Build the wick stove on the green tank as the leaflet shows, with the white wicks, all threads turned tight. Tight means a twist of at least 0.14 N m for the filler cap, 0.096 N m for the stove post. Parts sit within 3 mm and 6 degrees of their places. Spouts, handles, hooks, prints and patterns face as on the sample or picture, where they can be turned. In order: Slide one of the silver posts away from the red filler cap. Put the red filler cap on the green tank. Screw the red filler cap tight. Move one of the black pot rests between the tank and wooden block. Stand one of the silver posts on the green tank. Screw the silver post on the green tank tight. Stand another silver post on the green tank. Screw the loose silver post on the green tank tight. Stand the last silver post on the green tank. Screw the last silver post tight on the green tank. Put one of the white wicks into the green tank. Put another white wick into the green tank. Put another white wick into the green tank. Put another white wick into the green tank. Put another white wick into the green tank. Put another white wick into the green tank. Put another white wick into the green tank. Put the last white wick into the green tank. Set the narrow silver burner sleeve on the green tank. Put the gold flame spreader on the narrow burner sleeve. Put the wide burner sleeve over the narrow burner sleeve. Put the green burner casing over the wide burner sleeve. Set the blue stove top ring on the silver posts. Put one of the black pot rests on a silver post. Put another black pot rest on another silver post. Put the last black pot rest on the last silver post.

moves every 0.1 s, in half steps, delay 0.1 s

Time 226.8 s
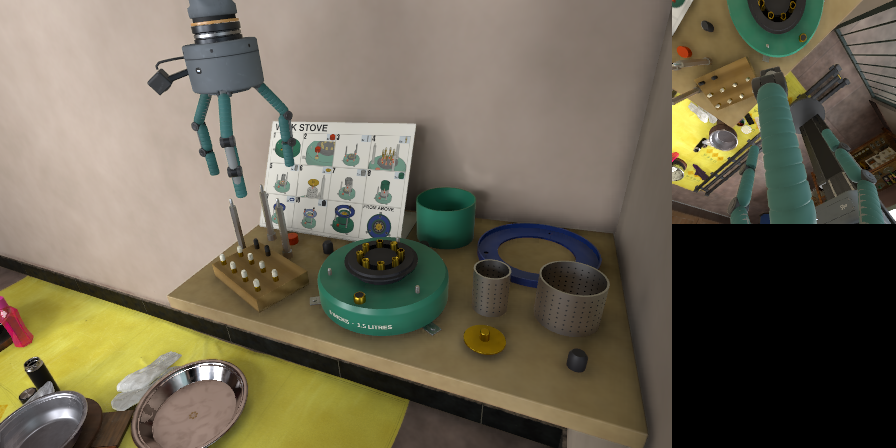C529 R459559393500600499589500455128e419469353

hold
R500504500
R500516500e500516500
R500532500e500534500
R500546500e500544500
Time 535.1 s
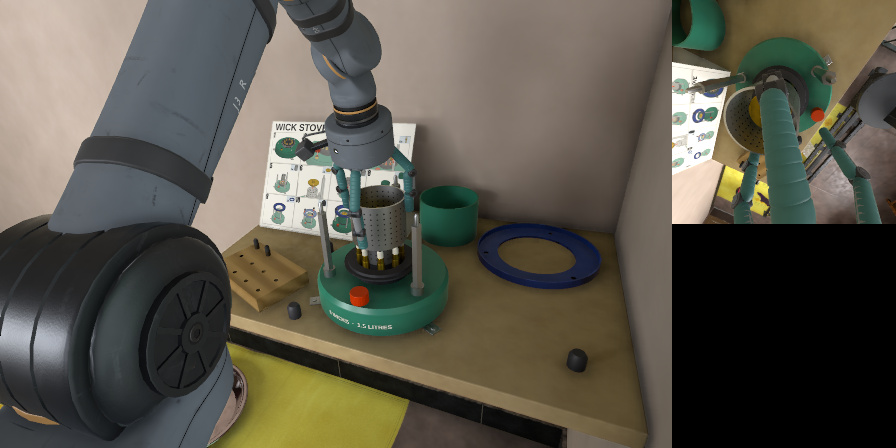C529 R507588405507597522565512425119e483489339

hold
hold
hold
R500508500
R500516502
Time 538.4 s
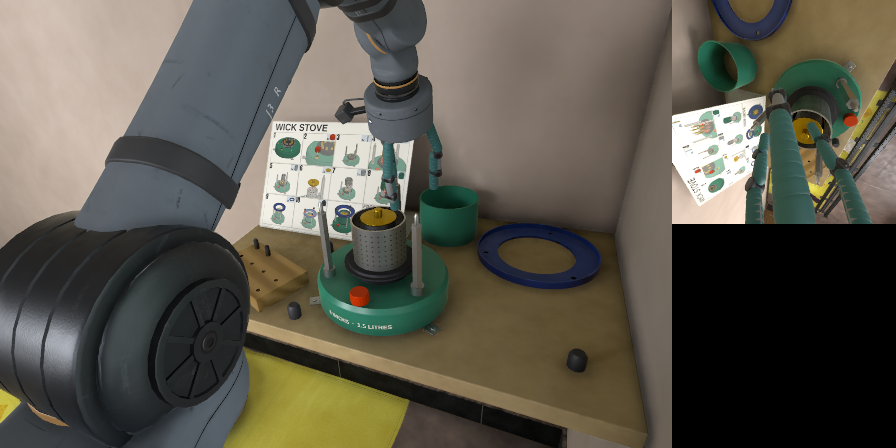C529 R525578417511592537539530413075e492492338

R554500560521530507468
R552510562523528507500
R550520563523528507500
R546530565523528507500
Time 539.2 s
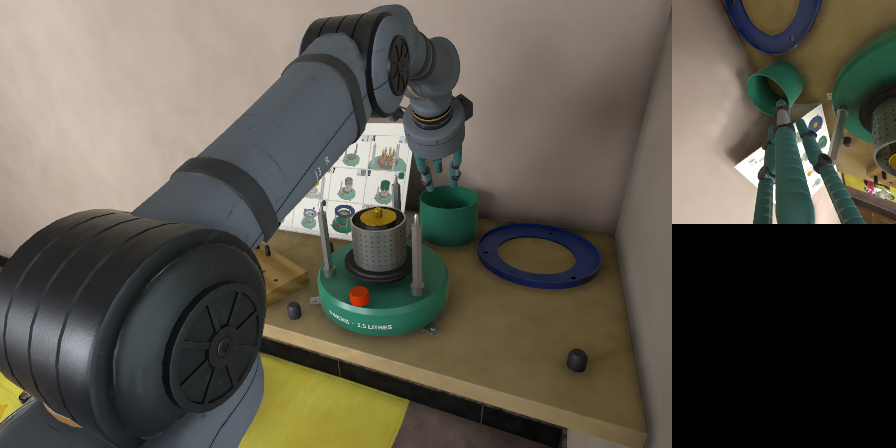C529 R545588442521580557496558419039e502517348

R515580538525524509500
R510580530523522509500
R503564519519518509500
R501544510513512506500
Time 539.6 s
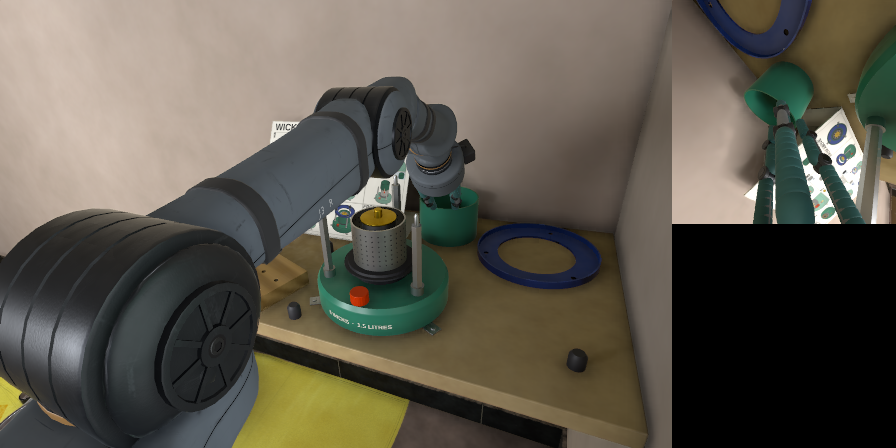C529 R549605449525572565478570432039e503533351

R502522502
R500508500
hold
R498502502500500500500
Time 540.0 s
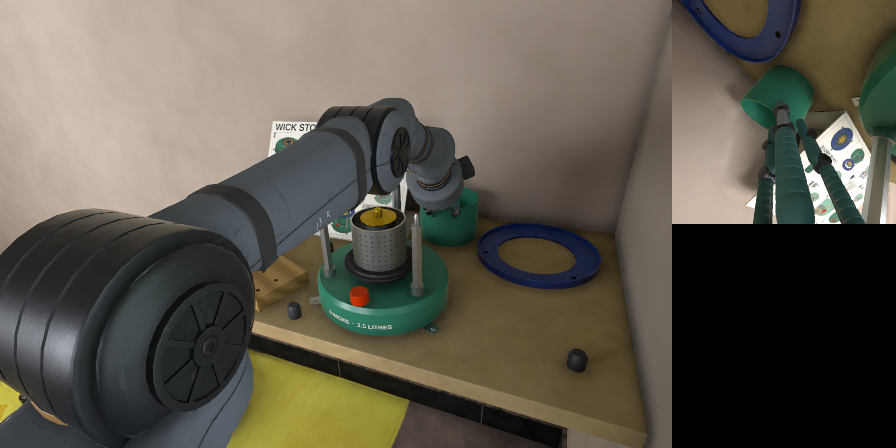C529 R549608450527569567475572436039e503538351

hold
hold
hold
R500508500
R500518502
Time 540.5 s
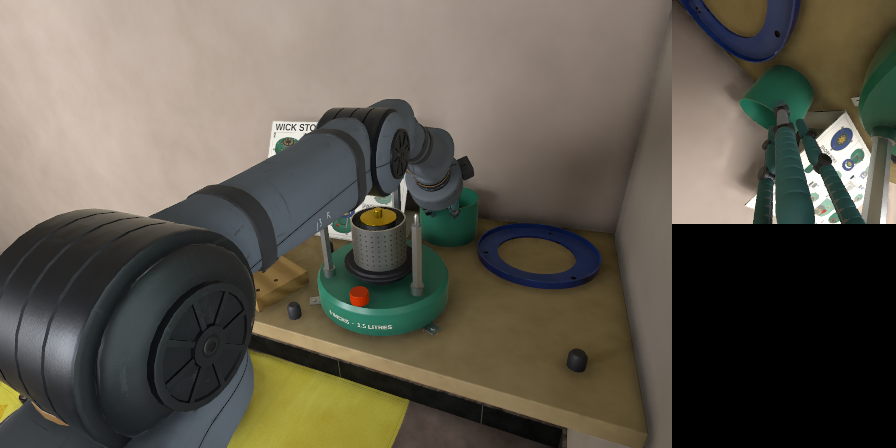C529 R549609450527569567475572436039e502539351

R500522502
R500520502502500502494
R502512502
R502504502500500500493
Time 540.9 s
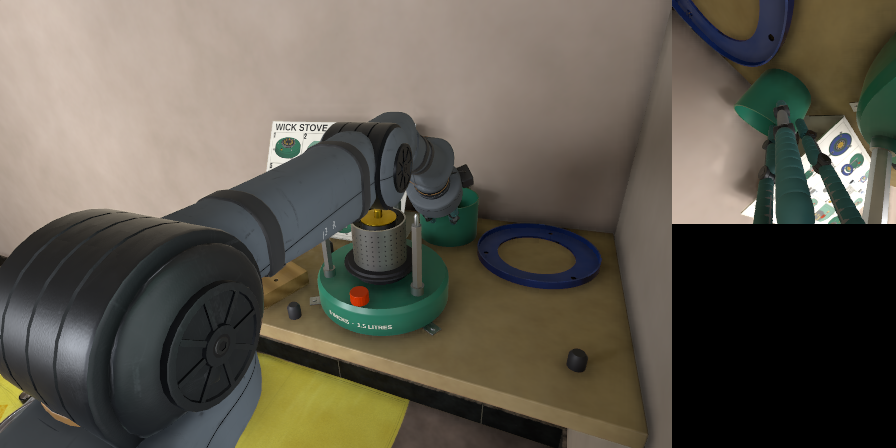C529 R549613450526569567474572436035e503543351

R497500495494498501500
R494498487489500505497
R493496481487500504500
R491498477485500506500
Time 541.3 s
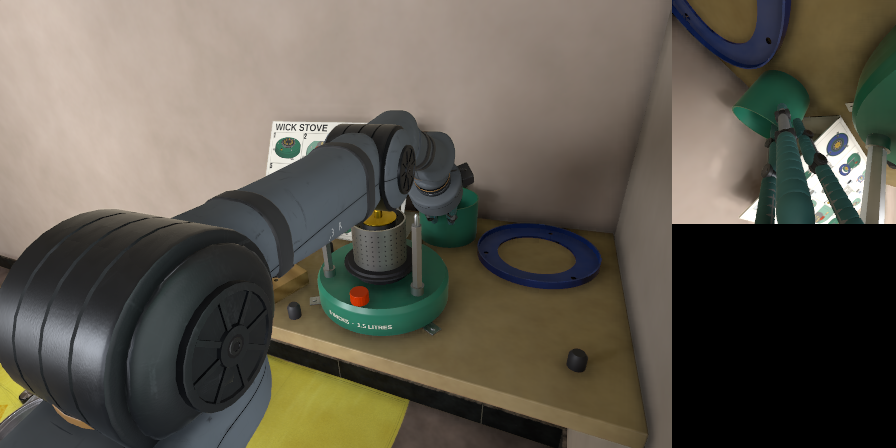C529 R548613449525573564473569432027e504543351

R489498474485500506500
R491498475485500506495
R488498472485500506500
R488498470485500506496
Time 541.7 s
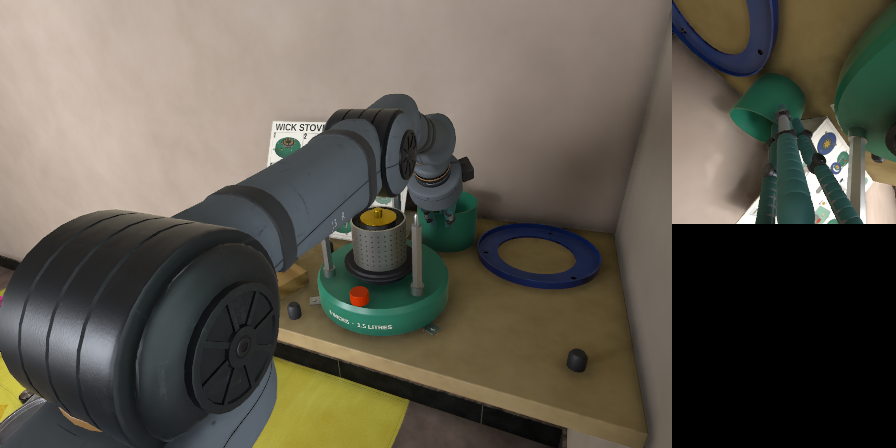C529 R546612443521581555470558425023e504538351

R488498470485500506500
R490498470485500506500
R490496470485500506500
R488496468485500506497
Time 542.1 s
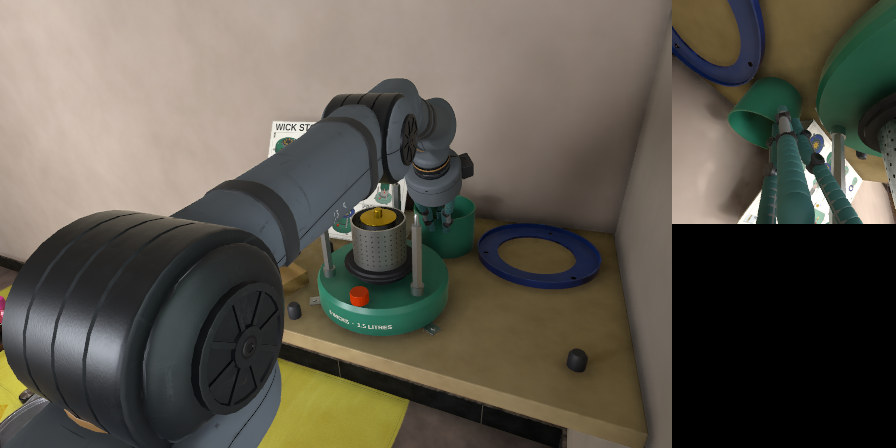C529 R544611437518587547468550420021e505535351

R488496470487500504500
R489498474489498505497
R494500485
R499502494496500501500
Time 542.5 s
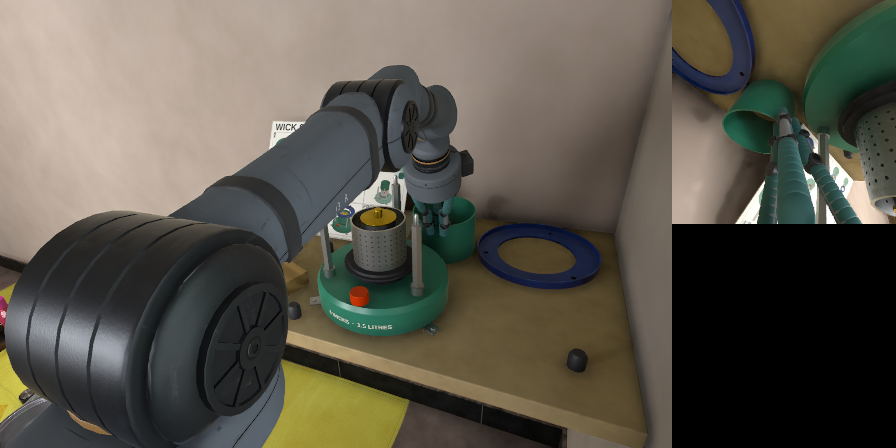C529 R541611432515591539467542415015e505532351

hold
R498502500
hold
R498500500500500500485
hold
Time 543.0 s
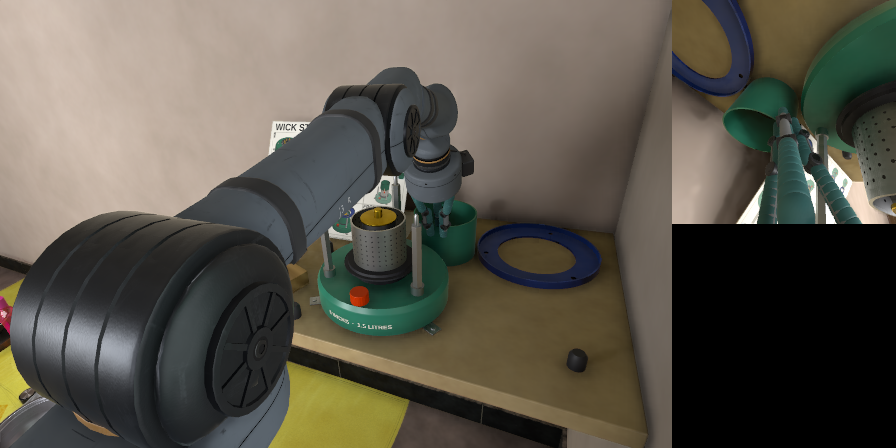C529 R541611431514591538466541415015e505533351

hold
hold
hold
hold
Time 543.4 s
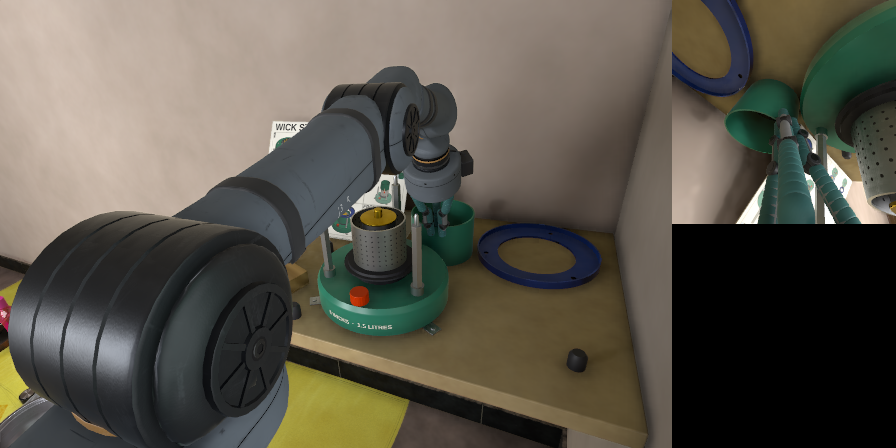C529 R541611431514591538466540415010e505533351

hold
hold
R501496504
R500486500
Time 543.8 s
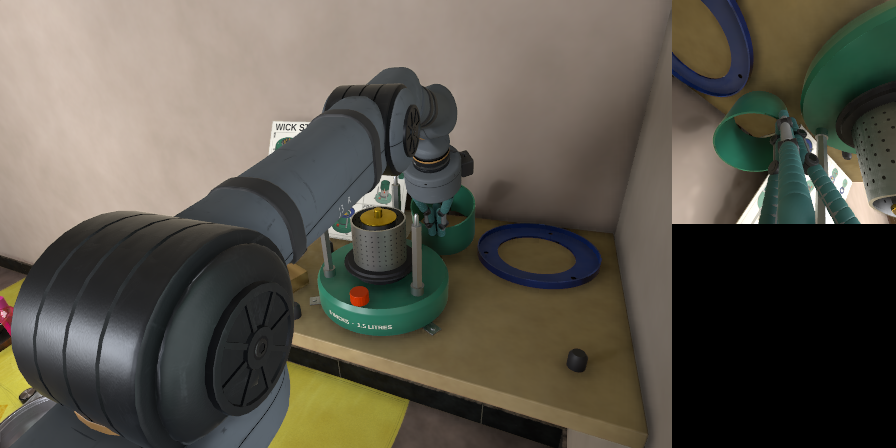C529 R541611431514592538466540415005e505533351

R500476498
R500470500
R500472498502500498500
R500482500
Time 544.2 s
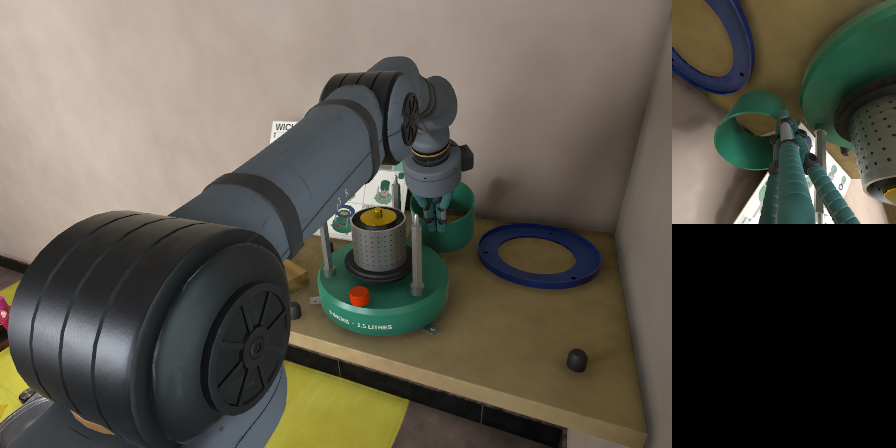C529 R541607431514592538466540415005e505529351

hold
hold
hold
R502498500
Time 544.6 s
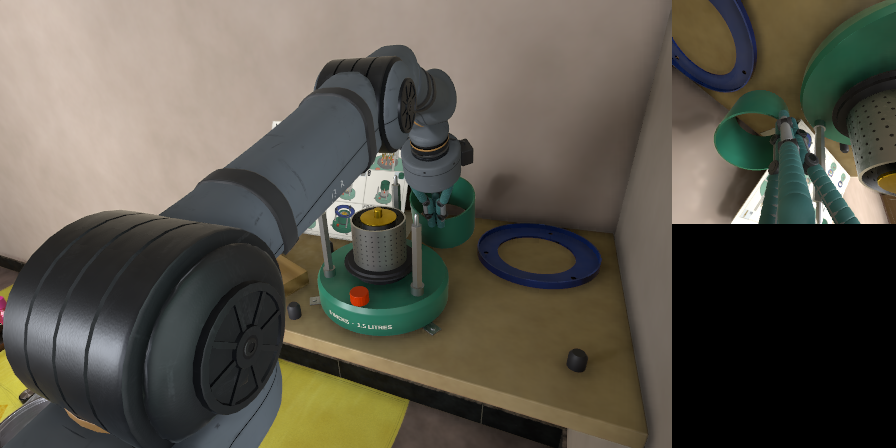C529 R541605431515591538467541415005e504526351

hold
hold
hold
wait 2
R501496504
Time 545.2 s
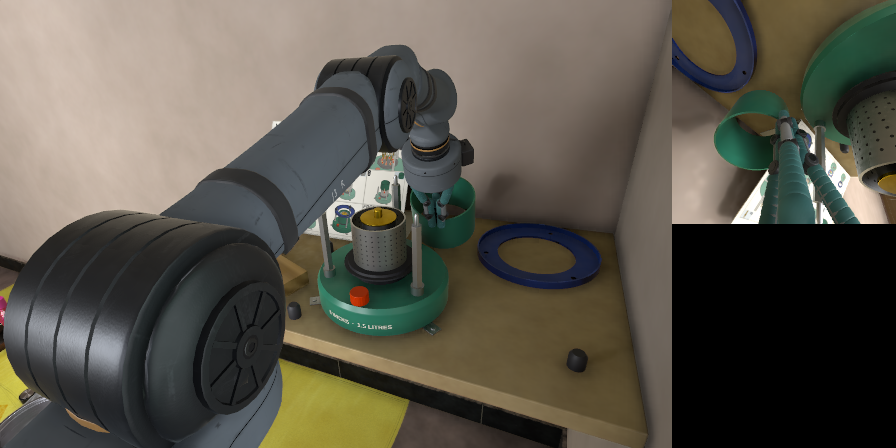C529 R541605431515591538467541415005e504526350

hold
hold
hold
R500498502
R500494502
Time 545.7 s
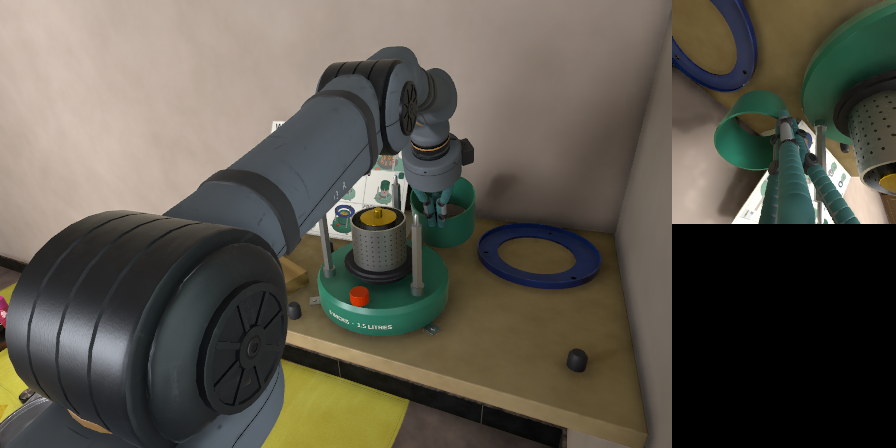C529 R541605431515591538467541415005e505527351

R500478498
R503456492
R505428478
R505412464500498498500
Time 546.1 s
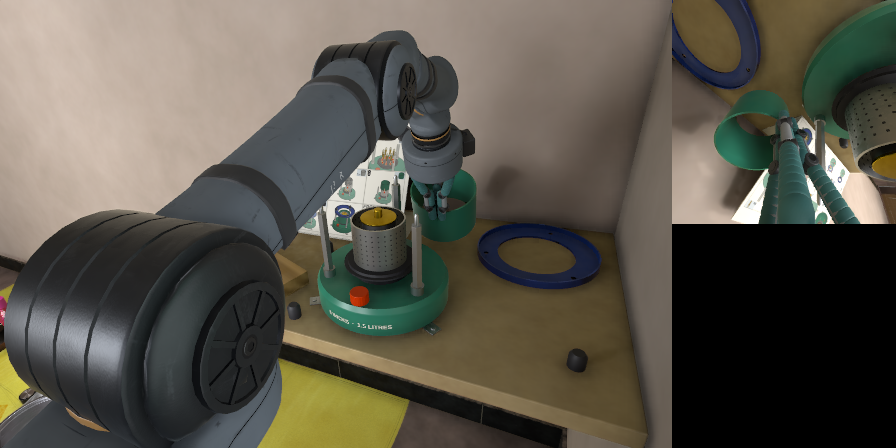C529 R541599430515591538467541415005e504523350

R503404452498498498500
R500406443496498497500
R496408439492496497500
R489410436490496499500
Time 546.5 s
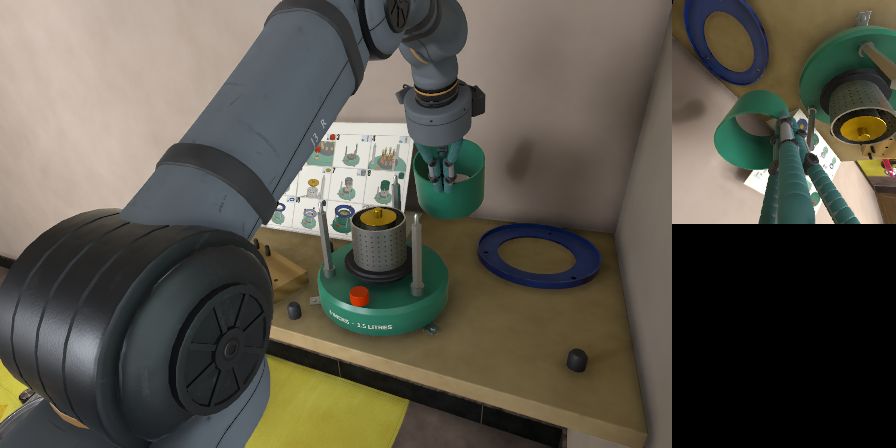C529 R542579419516592537469540414005e502503342

R477414434490494501500
R467420433488494502500
R451428433483492504500
R436440439479492505500
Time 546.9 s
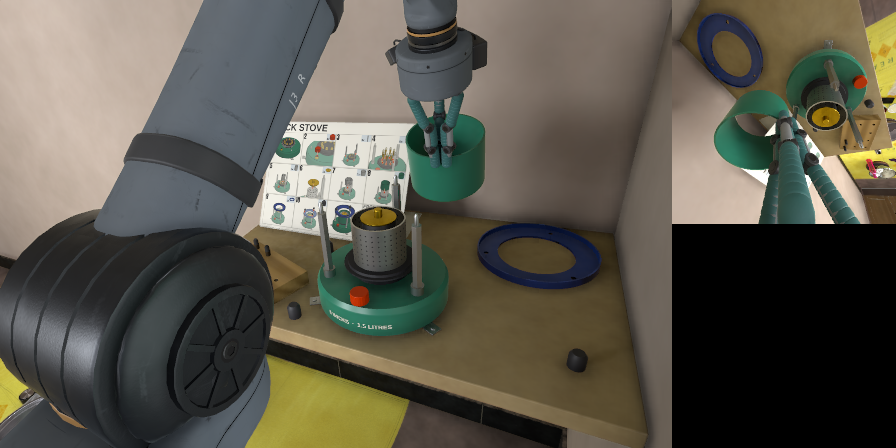C529 R534560404513595528473531409005e496486331

R418458450477490509500
R408478465474490511500
R404500479474492511500
R408520491478494511500
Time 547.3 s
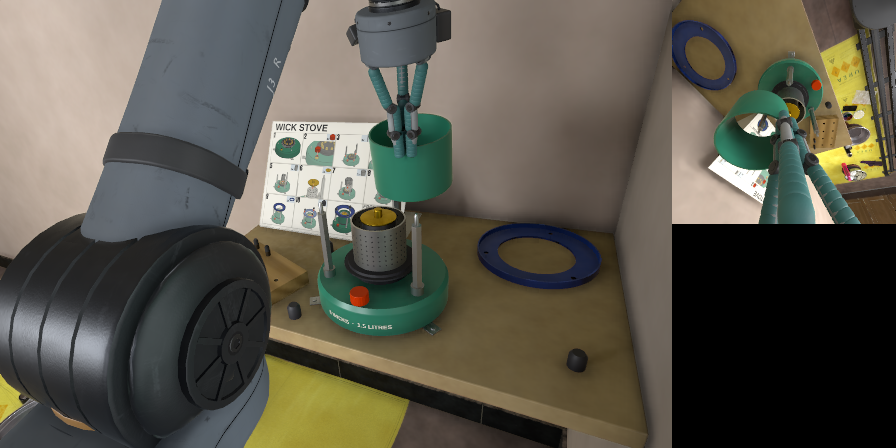C529 R519554396506599514477515404005e491484331

R432532499484494510500
R462538501491496507500
R486554500
R498572500
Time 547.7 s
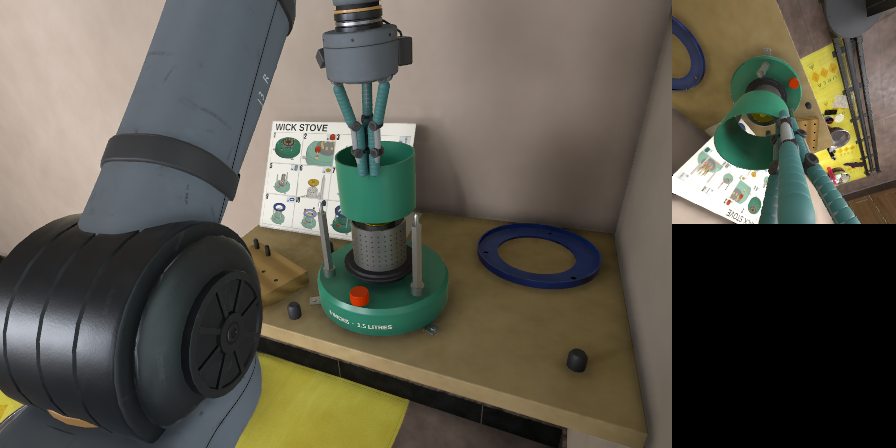C529 R506561396500600503480503402005e487488337

R500586500
R500590502
R500574502
R498548500
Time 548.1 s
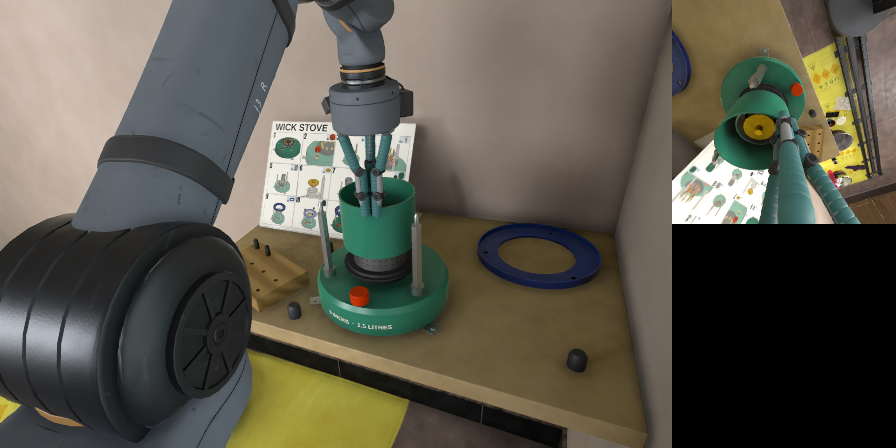C529 R506580395500600503480503402005e487491339

R500522500
hold
hold
hold
hold
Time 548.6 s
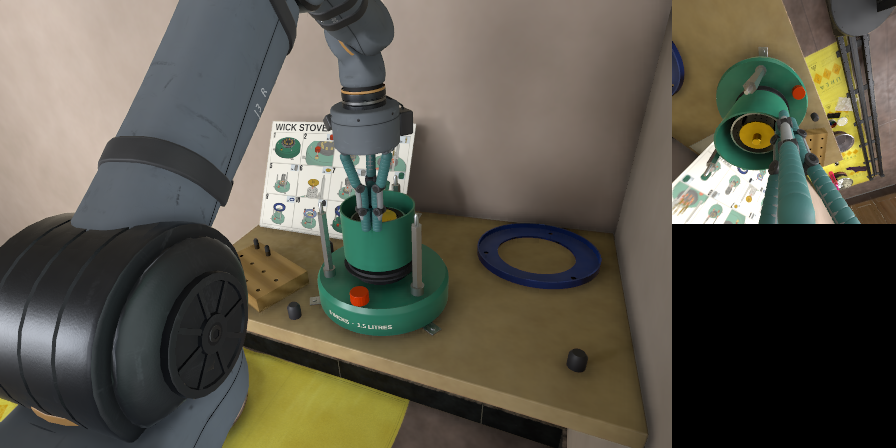C529 R506585396500600503480503402005e487492341

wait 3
R502504498
R502510498500500500500
R500512498
R500512500
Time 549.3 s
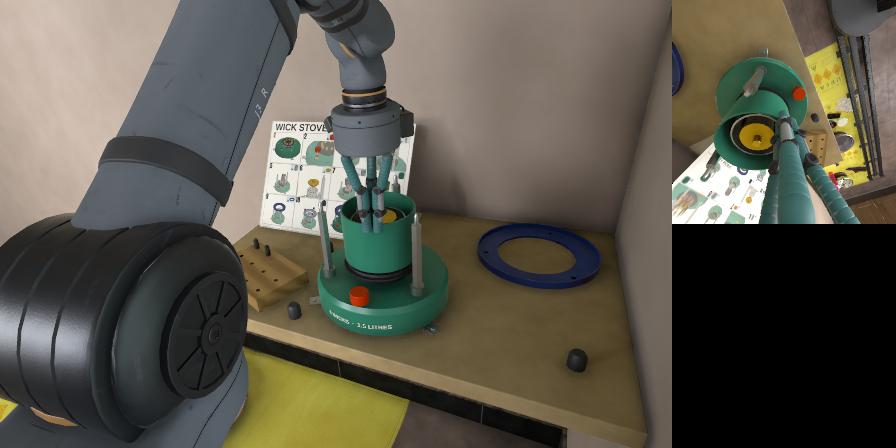C529 R506586395500600503480502402005e487493341

R500510500
R500508500
R500504500
hold
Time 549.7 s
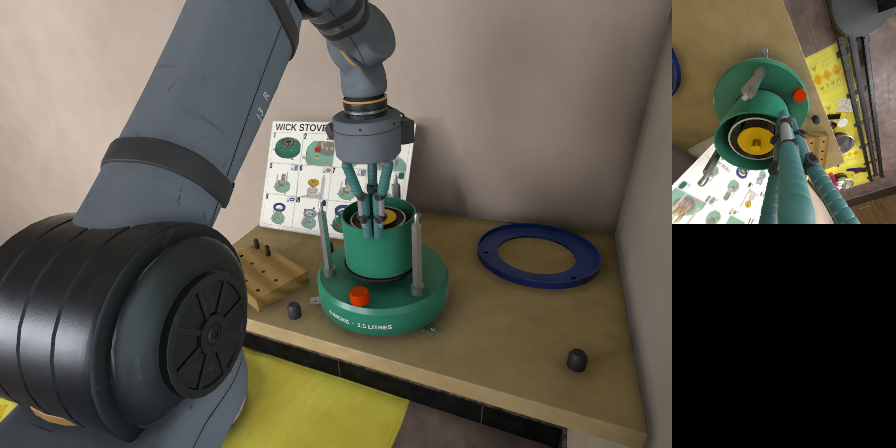C529 R506588395500600503480502402005e487494341

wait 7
R498500500
hold
hold
R500500500498500500510
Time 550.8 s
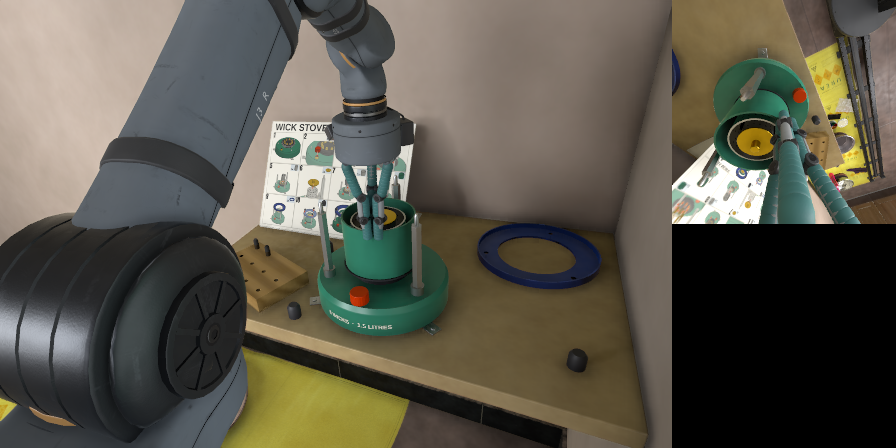C529 R506589395500600503480503402005e487494341

hold
hold
hold
hold
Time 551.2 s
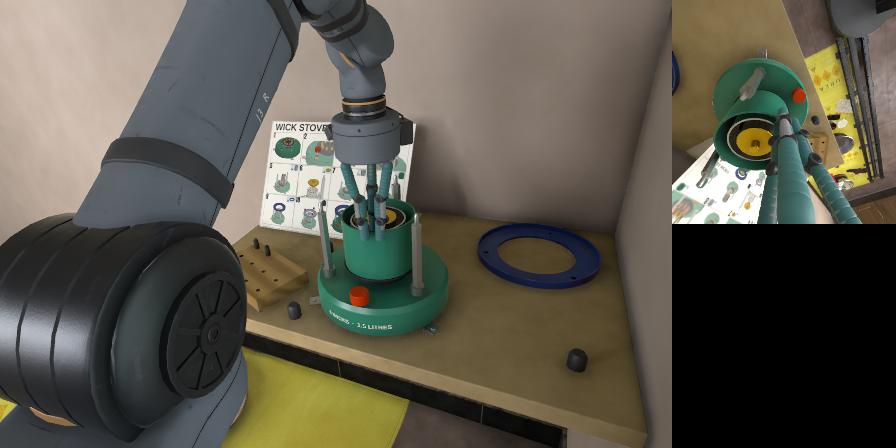C529 R506589395500600502480502402016e487494342

hold
R500492500
R500472500
R506452501502498498507
R516440500502492498500
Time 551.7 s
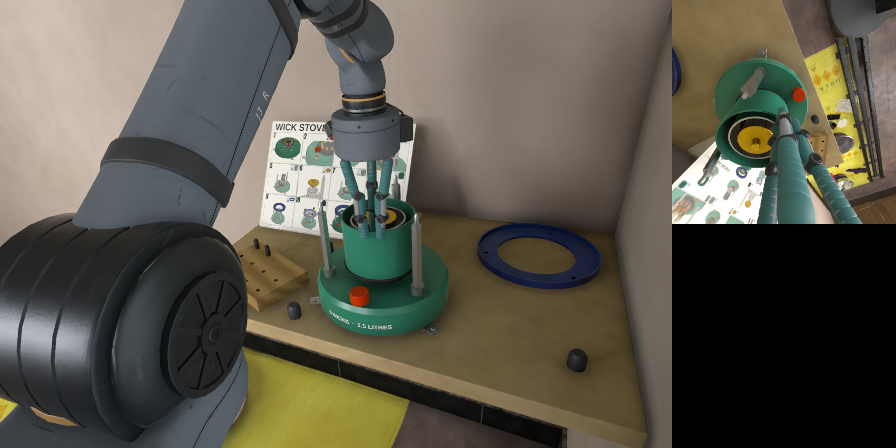C529 R506586395500600502480502402016e487493341

R532438504503484494500
R550448507503476492500
R561462510504470488500
R571476512504468486500
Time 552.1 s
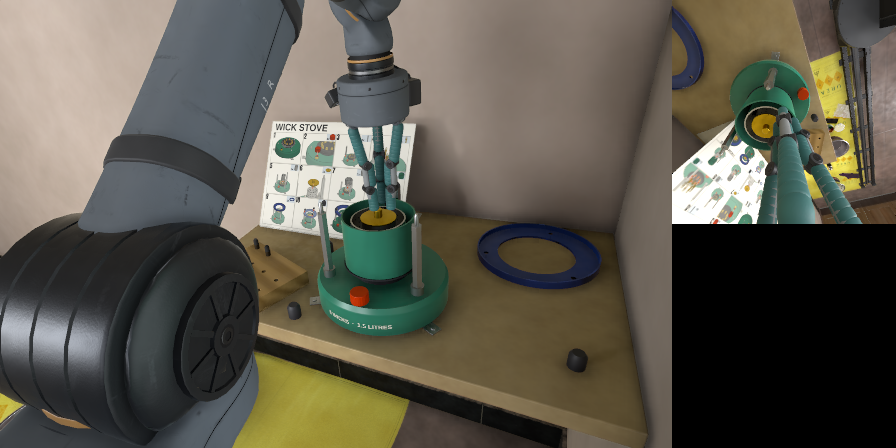C529 R513574396504600505491505401016e489490338

R575488514504466486500
R576498517504466486500
R576510519504466486500
R576518519504466486500
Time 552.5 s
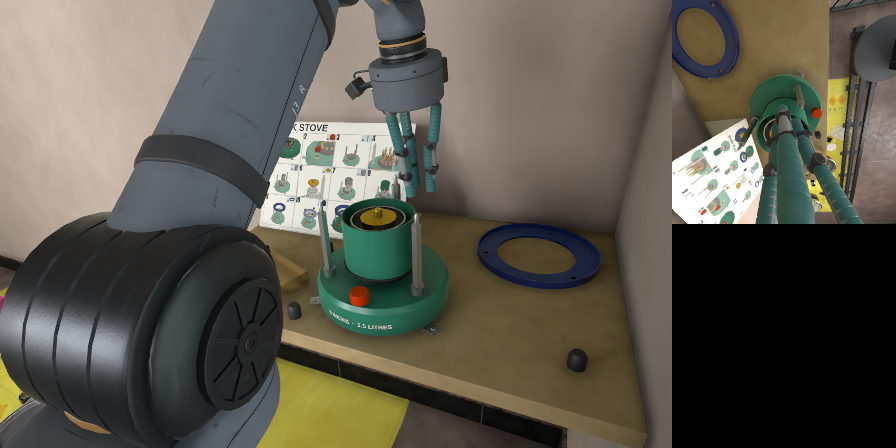C529 R528570399511599509517507402023e496493338

R576526519504466484500
R576532521502466484500
R574542522502466484500
R574552522502466484500
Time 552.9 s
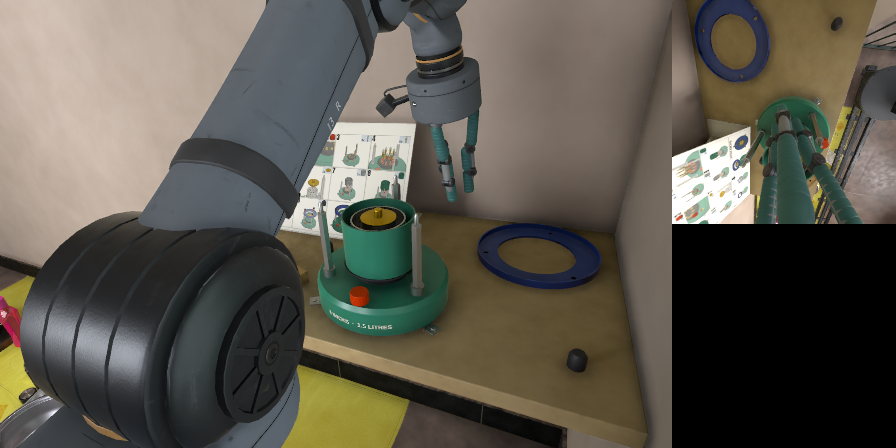C529 R545576402519597514542505409023e504499340

R569560524500466482500
R565568525500468482500
R557578526500468482500
R553584523498468482500
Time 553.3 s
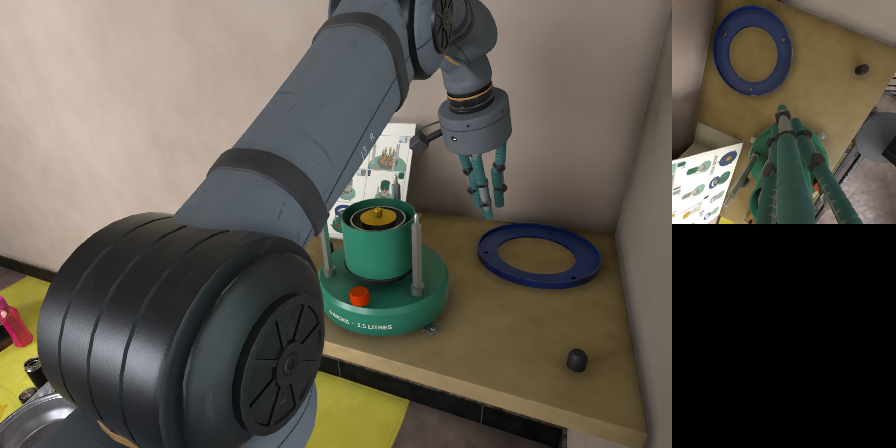C529 R560588407526595519564498423023e511510342

R545590524498466482500
R535594523498468482500
R523596521498468482500
R509594519497470481500
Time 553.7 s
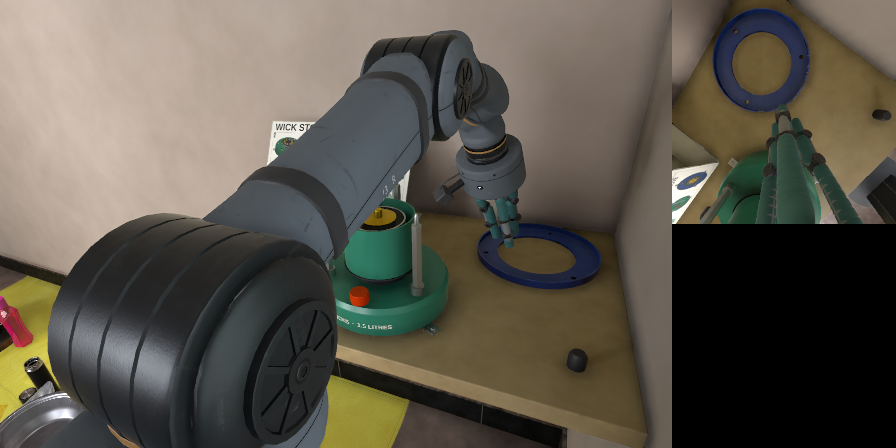C529 R570610412533591525581486443023e517528345

R502580514498474484500
R494558511500480488500
R495534505499490492500
hold
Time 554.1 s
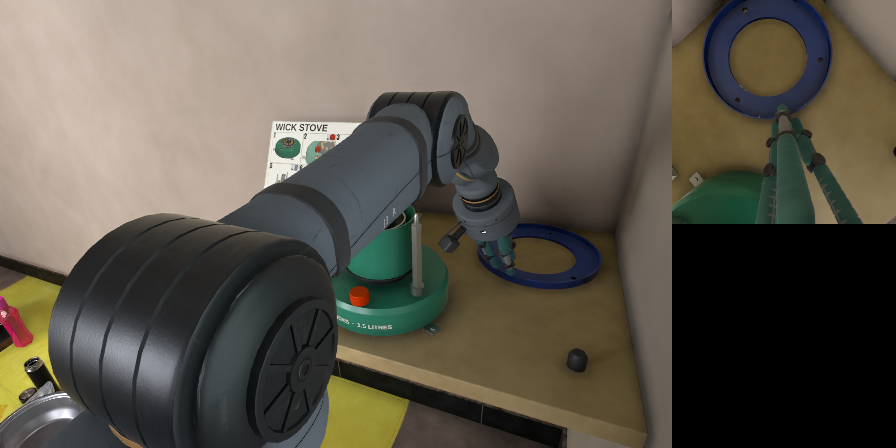C529 R571624414538588529587477458023e516536346

hold
hold
R498500500
hold
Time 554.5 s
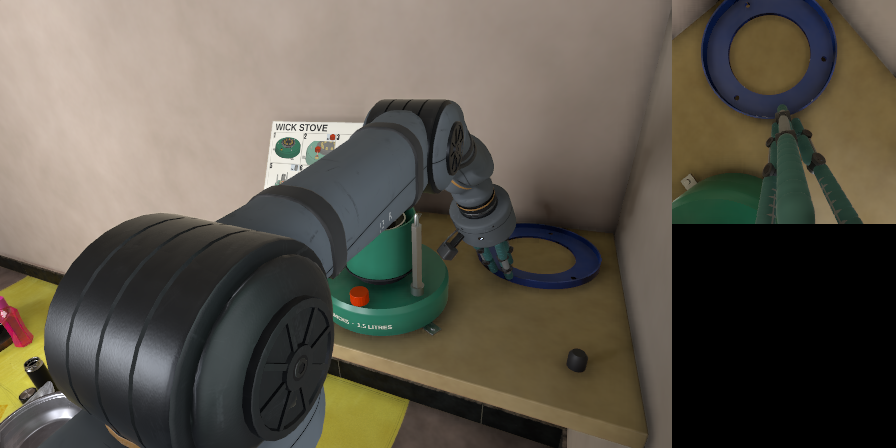C529 R570626414539588529588475459023e515537347

hold
hold
R502508500500498500500
R504516501
R504522503502498502500
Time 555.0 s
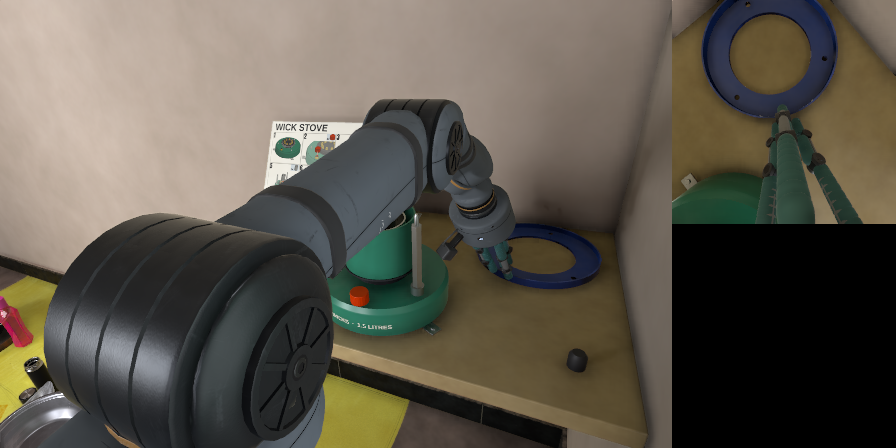C529 R570627415539588529588475459023e515537346

R502520502502498502494
R502512502
hold
R499502494495498503500
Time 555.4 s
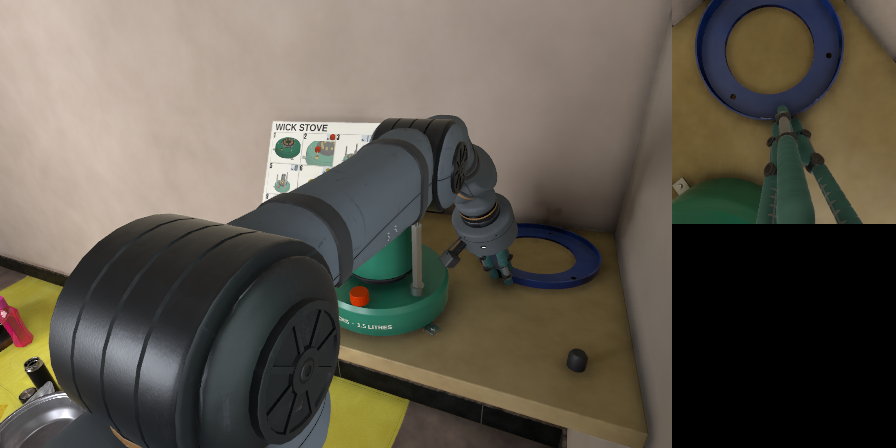C529 R571631415537588530589476460017e516542346

R494502485493496507500
R491502481492494511500
R485504476490492513500
R483506474488492513500
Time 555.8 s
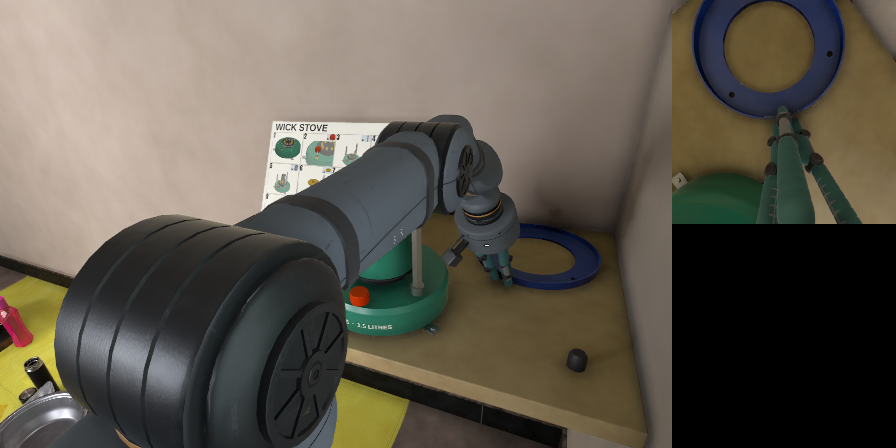C529 R570630413533590528590479463017e518542345

R483506474488492511500
R483506474490490511500
R482504471490490511500
R484504468488492511500
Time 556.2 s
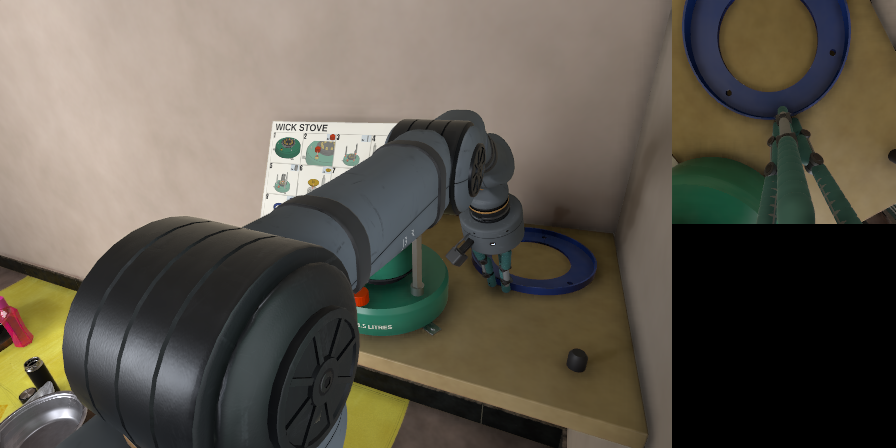C529 R567631408524594523594483471017e520541343

R484502470488492511497
R484504468488492511500
R488502470491490509500
R488502472491492509500
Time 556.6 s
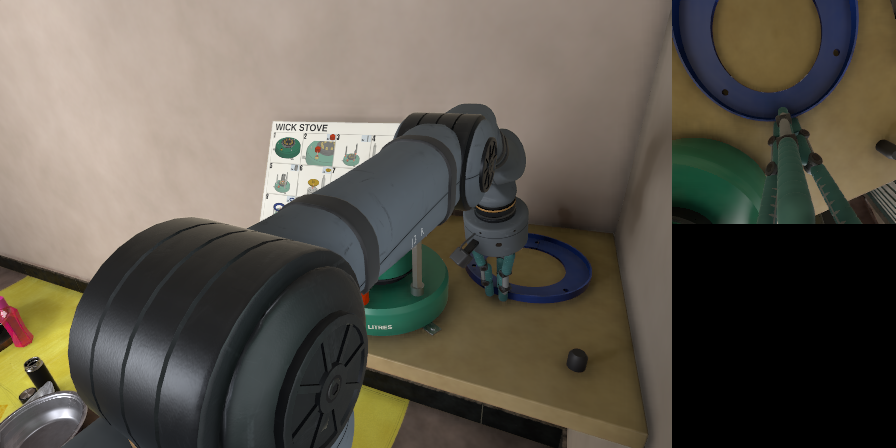C529 R564631402516597517597488478015e522540342

R489500476491494507497
R494502485493496505500
R499502494498498502500
R500502498
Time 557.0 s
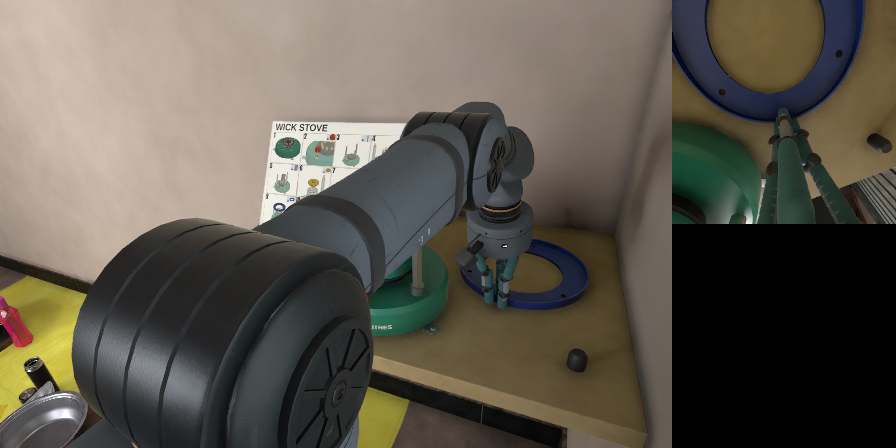C529 R562631397510599512598492483012e524541341

hold
hold
R500502500500500500488
hold
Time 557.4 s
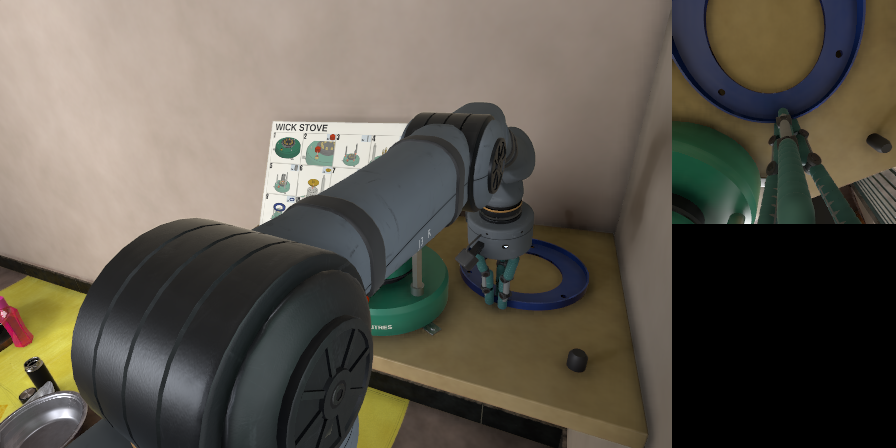C529 R562632397510599512598492483012e524540341

hold
hold
hold
hold
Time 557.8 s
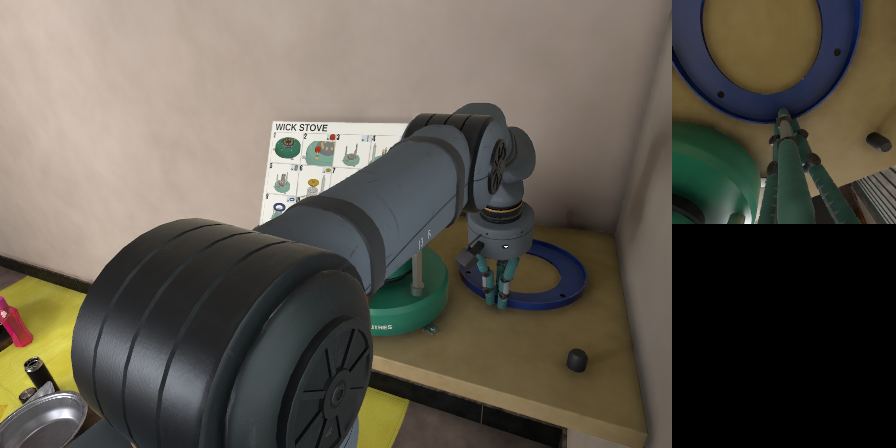C529 R562632397510599512598492483010e524540341

hold
hold
hold
hold
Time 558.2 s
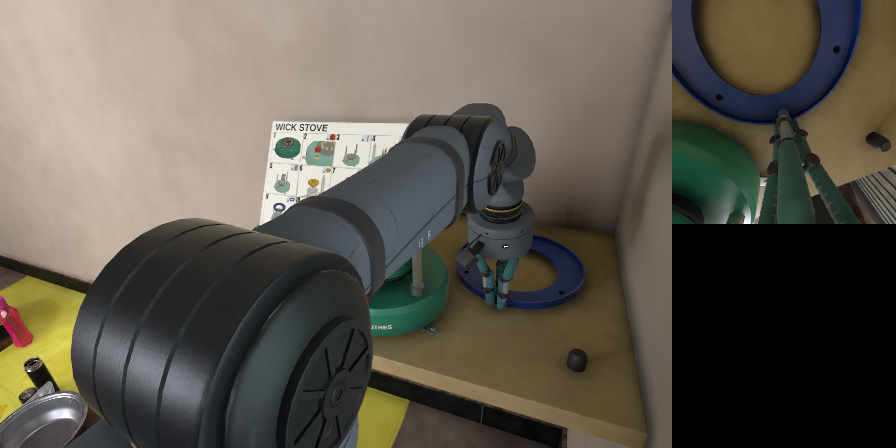C529 R562632397509599512598493484008e524541341

R501500504
R501490504
R500480502
R502470502
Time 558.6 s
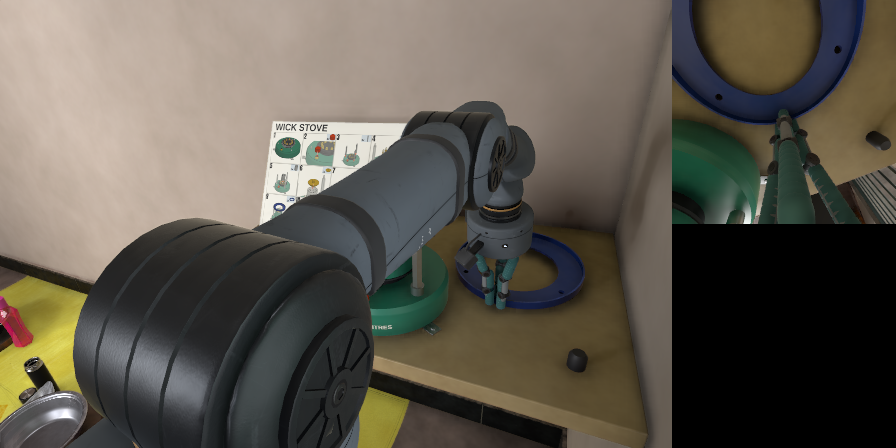C529 R561631396509599511598493484008e524540341

R502470500
R502480502
hold
R502498502502500498500
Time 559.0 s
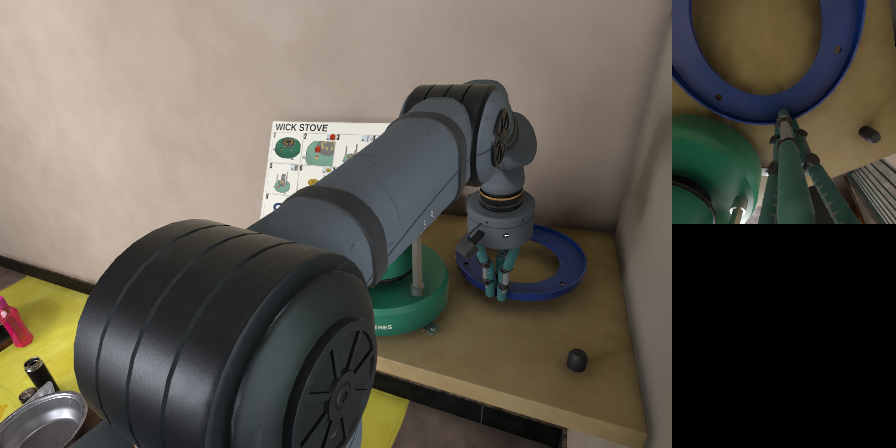C529 R561626396509599512598493484008e524533341

hold
hold
R504496503505500497500
hold
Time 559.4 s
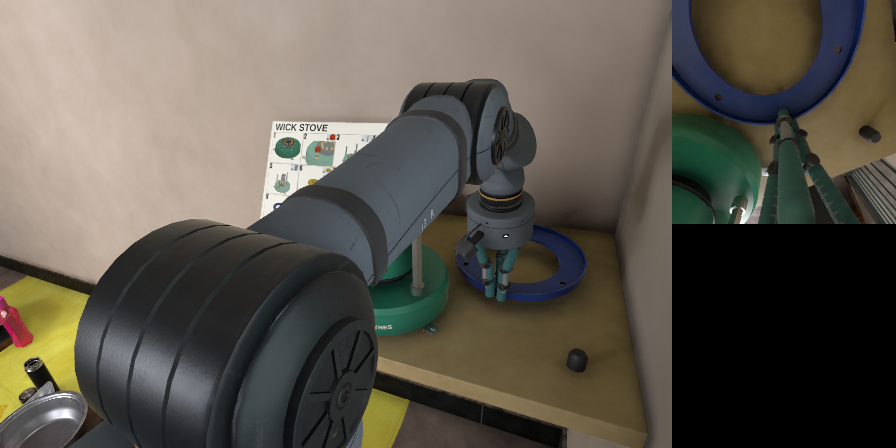C529 R561626396509599512598493484008e524533341

R502496502502500498500
hold
hold
hold
